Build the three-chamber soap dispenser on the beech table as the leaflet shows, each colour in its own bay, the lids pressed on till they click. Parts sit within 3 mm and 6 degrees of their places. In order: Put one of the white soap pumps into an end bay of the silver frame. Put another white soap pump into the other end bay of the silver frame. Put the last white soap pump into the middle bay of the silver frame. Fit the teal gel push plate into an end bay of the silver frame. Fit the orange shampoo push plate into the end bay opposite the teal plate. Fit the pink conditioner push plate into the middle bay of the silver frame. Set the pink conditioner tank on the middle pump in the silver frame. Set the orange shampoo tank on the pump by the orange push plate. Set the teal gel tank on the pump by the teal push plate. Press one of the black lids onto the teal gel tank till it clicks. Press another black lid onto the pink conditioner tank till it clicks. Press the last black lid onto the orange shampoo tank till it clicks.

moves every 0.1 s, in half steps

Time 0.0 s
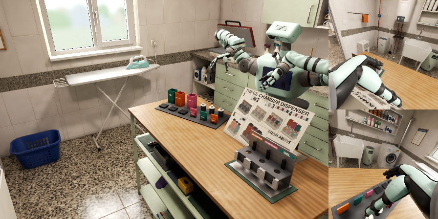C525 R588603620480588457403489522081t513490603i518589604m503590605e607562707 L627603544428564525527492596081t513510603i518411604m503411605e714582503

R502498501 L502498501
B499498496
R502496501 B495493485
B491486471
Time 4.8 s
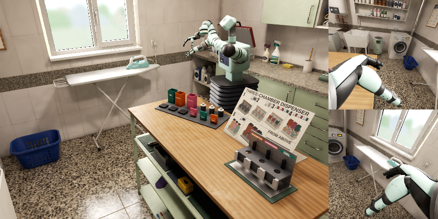C525 R556603823462588471426490566081t513490603i518589604m503590605e616562887 L554603738449565557570492571081t513510603i518411604m503411605e612583657

B503485500
B501493500
B501496503
B503494508
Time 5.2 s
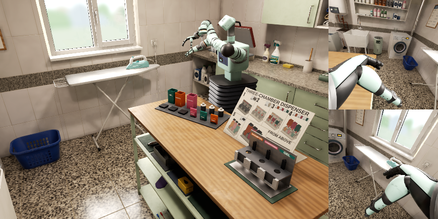C525 R555603824462588472425489565081t513490603i518589604m503590605e614562892 L553603740448564557569492572081t513510603i518411604m503411605e610583661

B507488515
B510482522
B512476528
B515471534
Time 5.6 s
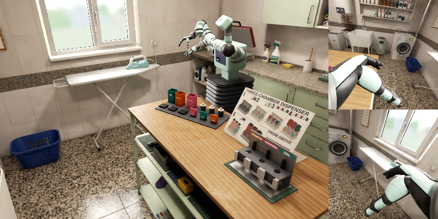C525 R545603825465588469421489560081t513490603i518589604m503590605e601563896 L549603740445564553564492577081t513510603i518411604m503411605e612582666

B519466540
B521461546
B523457551
B526453556
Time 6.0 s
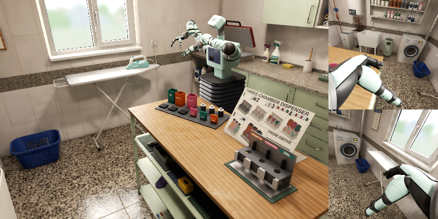C525 R526603823469588464413489547081t513490603i518589604m503590605e573562901 L543603740437564544552492585081t513510603i518411604m503411605e615583675

B529450561
B531447564
B532443567
B533442570
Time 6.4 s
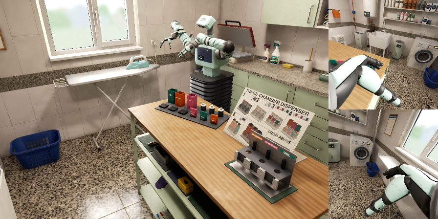C525 R500603816477588459405489529081t513490603i518589604m503590605e531562902 L533603738430564530534492594081t513510603i518411604m503411605e618583688

B534441572
B535439573
B536438574
B536438574
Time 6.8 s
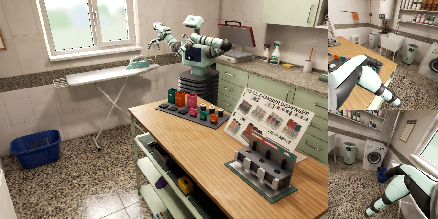C525 R474603803487588454401489506081t513490603i518589604m503590605e485562893 L524603734425564514511492599081t513510603i518411604m503411605e617583704

B536438574
B535439573
B534441571
B533443569
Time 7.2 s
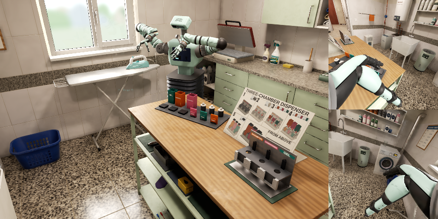C525 R453603786497588453401489487081t513490603i518589604m503590605e441562874 L515603729424565498492492599081t513510603i518411604m503411605e613583720

B532445566
B530447563
B528451559
B526455554
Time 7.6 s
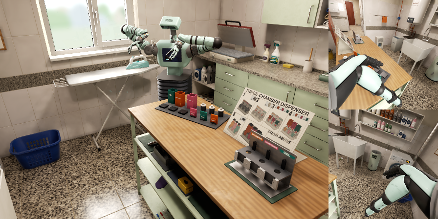C525 R435603763507588453407489466081t513490603i518589604m503590605e408562850 L509603721426565482470492595081t513510603i518411604m503411605e607583732

B523458550
B520463544
B517468538
B515473532
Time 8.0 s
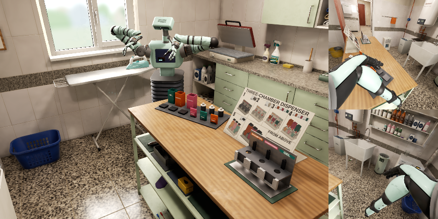C525 R428603749513588455411489455081t513490603i518589604m503590605e388562829 L506603716428565473459492591081t513510603i518411604m503411605e601582740

B512478526
B508483520
B505489513
B503495506
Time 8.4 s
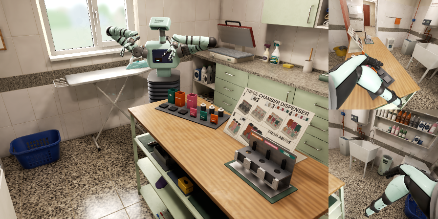C525 R424603741516588455414490449081t513490603i518589604m503590605e380562818 L504603713430565469453492588081t513510603i518411604m503411605e598582744

B502496502
B504493501
B509486501
B513479502
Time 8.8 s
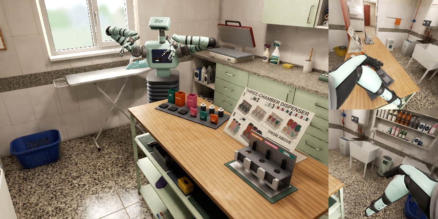C525 R422602740515588455415489449081t513490603i518589604m503590605e376562816 L502603712430564468453492588081t513510603i518411604m503411605e594582742

B517472504
B521466505
B524460505
B527455505
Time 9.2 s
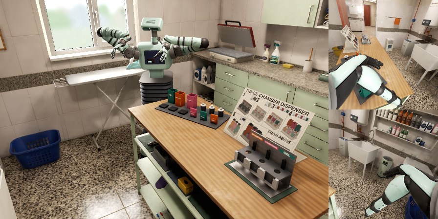C525 R405603729516588456415489448081t513490603i518589604m503590605e360562807 L486603703431564467452492587081t513510603i518411604m503411605e579582736

B530451506
B532447507
B533445508
B535442508
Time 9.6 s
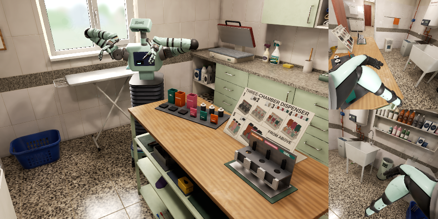C525 R385603717517588456417489446081t513490603i518589604m503590605e337562792 L466603692431564466450492586081t513510603i518411604m503411605e557583726

B536441507
B536441507
B536441508
B535443508
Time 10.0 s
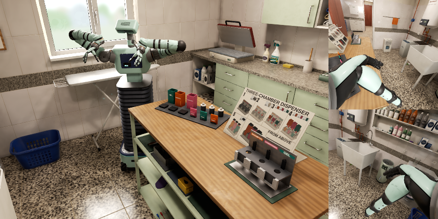C525 R360603701518588456418489444081t513490603i518589604m503590605e310562774 L441603678432565465448492585081t513510603i518411604m503411605e532582713

B534445507
B532447507
B529451507
B527456506
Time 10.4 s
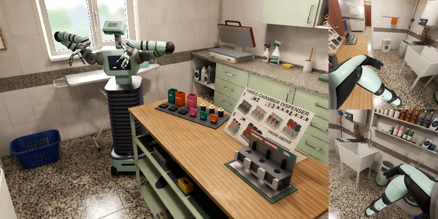C525 R335603684519588457419490442081t513490603i518589604m503590605e286562758 L417603663433565463446492584081t513510603i518411604m503411605e510582702

B524461505
B520467504
B516473503
B513479503
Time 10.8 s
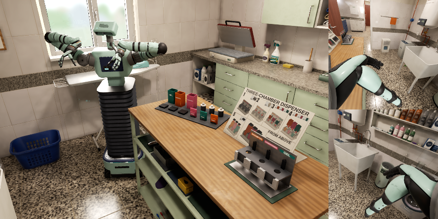C525 R322603675520588457420490441081t513490603i518589604m503590605e271562748 L405603655434565462445492583081t513510603i518411604m503411605e495582695

B509486502
B504493501
B502497502
B504495506
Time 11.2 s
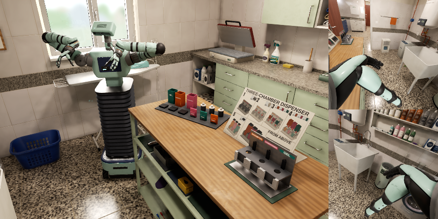C525 R320603673520588457420489441081t513490603i518589604m503590605e267562744 L403603653434564461444492583081t513510603i518411604m503411605e492582693

B507490513
B511485520
B516481526
B520476531
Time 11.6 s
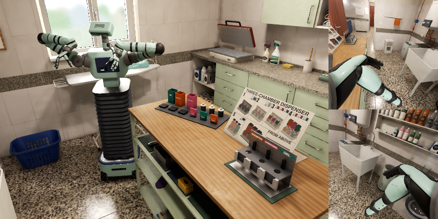C525 R319603663523588459424489435081t513490603i518589604m503590605e262562732 L403603649437564457439492579081t513510603i518411604m503411605e489583694

B524471537
B527467543
B531463549
B534460553
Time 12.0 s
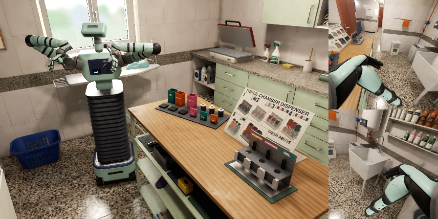C525 R319603642528588462434489425081t513490603i518589604m503590605e253562704 L404603639443564449429492570081t513510603i518411604m503411605e483583695

B537457557
B539454561
B541452564
B543450567
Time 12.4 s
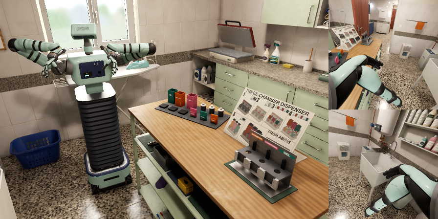C525 R322603616534588467447489416081t513490603i518589604m503590605e246562663 L406603628452564440418492557081t513510603i518411604m503411605e474583697

B545448569
B547447571
B547447572
B547446572
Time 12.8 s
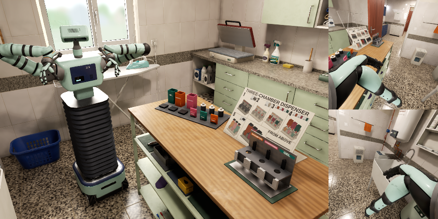C525 R334603580541588477470489405081t513490603i518589604m503590605e249562613 L413603612469565430407492535081t513510603i518411604m503411605e464583696

B547446572
B546447571
B545448569
B545449568
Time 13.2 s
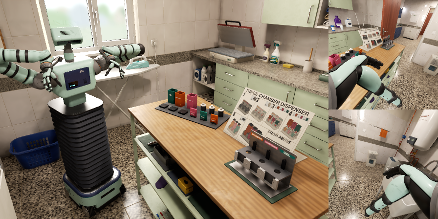C525 R352603551545588486491489401081t513490603i518589604m503590605e262562565 L422603600485565425401492514081t513510603i518411604m503411605e453583693

B543451565
B540453562
B538456559
B535460554
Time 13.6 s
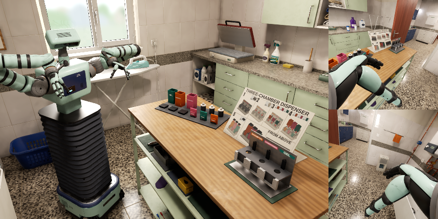C525 R373603530547588495510490401081t513490603i518589604m503590605e282562526 L433603591499565424400492495081t513510603i518411604m503411605e445583689

B532463550
B528466545
B525469540
B521474534
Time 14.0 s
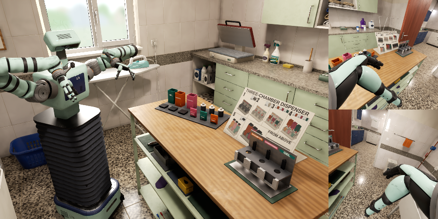C525 R389603519547588501522489403081t513490603i518589604m503590605e301562500 L440603587508565424402492483081t513510603i518411604m503411605e440582685

B517479528
B514483522
B510488515
B505493509
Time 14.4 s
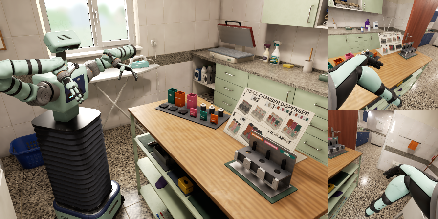C525 R398603513547588504529490405081t513490603i518589604m503590605e312562489 L445603584514565425403492476081t513510603i518411604m503411605e438582682

hold
hold
hold
hold
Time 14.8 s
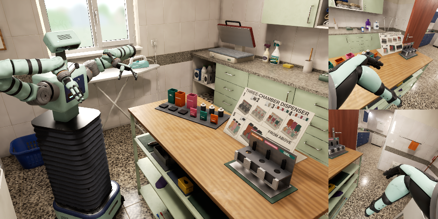C525 R398603514547588504529489405081t513490603i518589604m503590605e313562487 L444603585514564425403492475081t513510603i518411604m503411605e437582682

hold
hold
hold
hold
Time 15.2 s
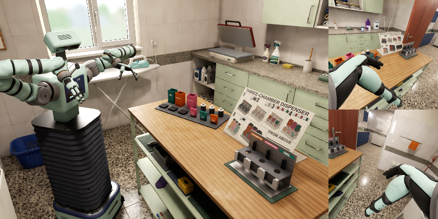C525 R399603514547588505529489405081t513490603i518589604m503590605e313562488 L445603585514565425403492475081t513510603i518411604m503411605e437582682

hold
B502499499
B508497497
B515494494
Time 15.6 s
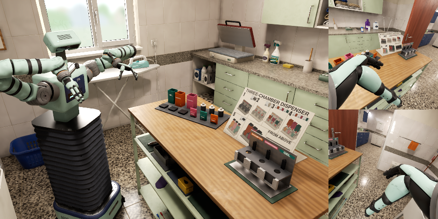C525 R399602513547588504528489405081t513490603i518589604m503590605e314562487 L446603584514564425403493476081t513510603i518411604m503411605e439582680

B521490492
B527487489
B534484486
B540482484
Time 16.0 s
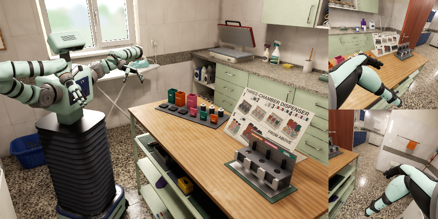C525 R406603500547588502525489404081t513490603i518589604m503590605e320562478 L456603569511564424402492480081t513510603i518411604m503411605e451583668

B545480482
B549477480
B553475478
B557473477
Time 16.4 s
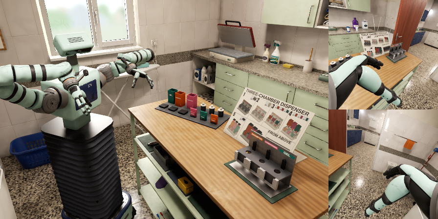C525 R417603478547588499519489402081t513490603i518589604m503590605e329562463 L471603544506564424401492486081t513510603i518411604m503411605e471583644

B560472476
B562471475
B563470474
B563470474
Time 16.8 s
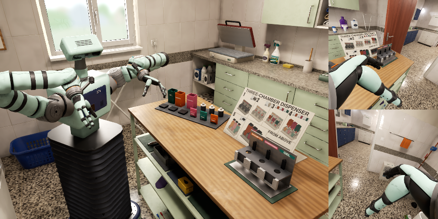C525 R429603450547588496511489401081t513490603i518589604m503590605e339562443 L488603511500564424401492494081t513510603i518411604m503411605e495583612

B563471475
B562471475
B560472476
B558473477
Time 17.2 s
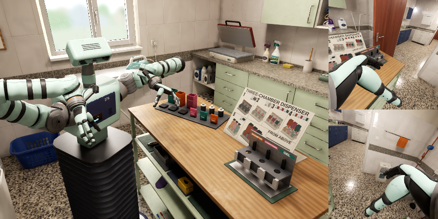C525 R438603422547588492503489401081t513490603i518589604m503590605e348562421 L501603479494565424400492501081t513510603i518411604m503411605e517582578

B555474477
B551476479
B547478481
B542480483
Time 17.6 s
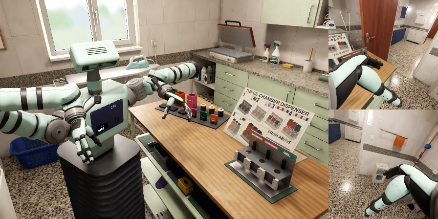C525 R443603401546588490498489401081t513490603i518589604m503590605e354563403 L509603454490565424401492507081t513510603i518411604m503411605e533582548

B537483485
B531486488
B524489490
B517492493
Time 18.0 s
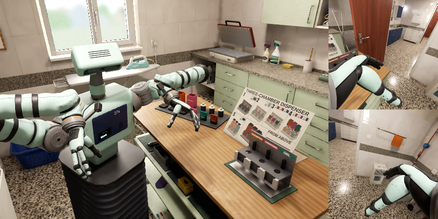C525 R446603386546588488494490401081t513490603i518589604m503590605e357563392 L514603436487565425401492511081t513510603i518411604m503411605e541582530

B511495496
hold
hold
hold
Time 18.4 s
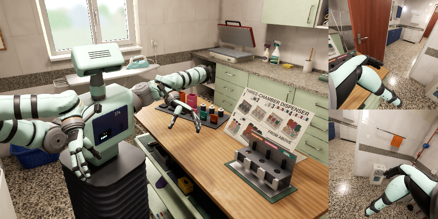C525 R446603383546588487493489401081t513490603i518589604m503590605e357563389 L515603433486564425401492512081t513510603i518411604m503411605e543582526

hold
hold
hold
hold
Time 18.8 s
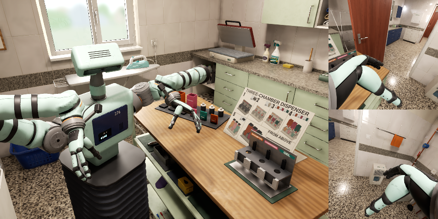C525 R447603383545588487493489401081t513490603i518589604m503590605e358562389 L515603433486565425401492512081t513510603i518411604m503411605e543582526

hold
hold
hold
hold
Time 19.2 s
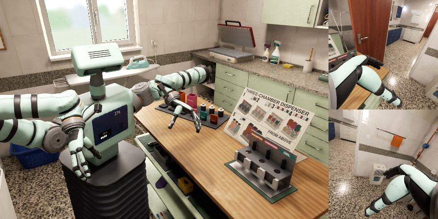C525 R446603384545588487493489401081t513490603i518589604m503590605e358562389 L515603433486564425401492512081t513510603i518411604m503411605e543582526

L498498501501500502500
L496502501498500507500
L493504504498502513500
L489506505496502522500
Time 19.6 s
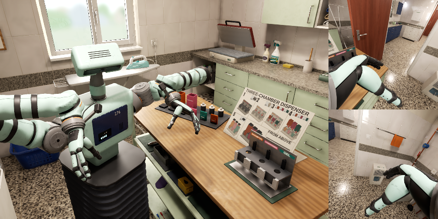C525 R447603383545588487493489401081t513490603i518589604m503590605e358562389 L514604433481562424402485513081t513510603i518411604m503411605e544584527

L487508506494502529500
L483510507493502538500e506530521
L480510508491502545500
L478506511490502551500
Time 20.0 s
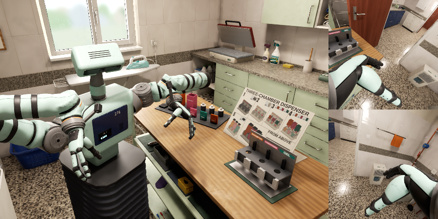C525 R447603383546588487493489401081t513490603i518589604m503590605e358563389 L510606434462549421411456516081t513510603i518411604m503410605e545591531

L477500515489502560500e504552532
L478492517486500569500e500552542
L479484521485496576500e498550547
L483474526483494582500e493556552
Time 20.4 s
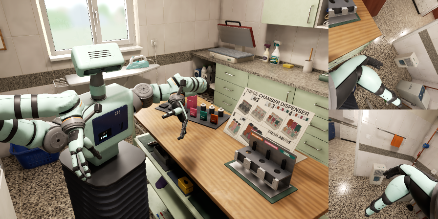C525 R447603383545588487493489401081t513490603i518589604m503590605e358563389 L505603438446514417446418521081t513510603i518411604m503410605e545602539

L493462531481492589500e486558558
L503450537480490594500e481556562
L515440542480486600500e476552564
L529432546480484604500e469544570
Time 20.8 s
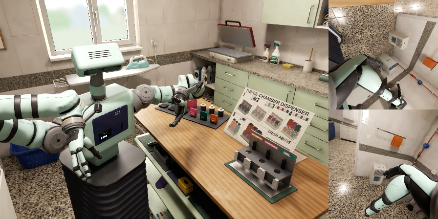C525 R447603383546588487493489401081t513490603i518589604m503590605e358563389 L507590446463466413512406532081t513510603i518411604m503410605e541614553

L543428552478484607500e463534576
L558426560475482610500e456530576
L572428566474480613500e453526571
L585432572472480615500e448514570
